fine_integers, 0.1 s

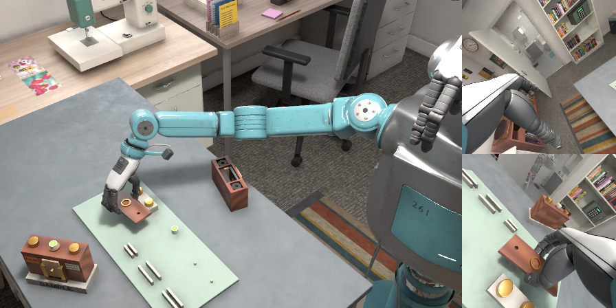R 544 -663 63, 0 0 -100, 100 -2 0, 45, tips 15 15 124, 24 76 125, 7 76 125. L 437 7 614, 11 0 -99, -99 0 -11, 96, tips 15 12 123, 21 -106 124, 4 -106 125. Base. Camera 1042 165 1048, -56 -50 -66, -67 75 -1
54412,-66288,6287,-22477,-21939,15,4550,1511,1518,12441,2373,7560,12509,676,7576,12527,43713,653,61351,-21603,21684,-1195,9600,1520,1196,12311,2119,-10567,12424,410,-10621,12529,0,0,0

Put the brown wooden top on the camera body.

52562,-65204,7891,-22863,-21539,16,3068,1727,4523,11733,2230,6017,12209,610,6112,12122,43718,693,61357,-21603,21680,-1207,9600,1520,1196,12310,2119,-10567,12424,410,-10620,12529,3,10,1
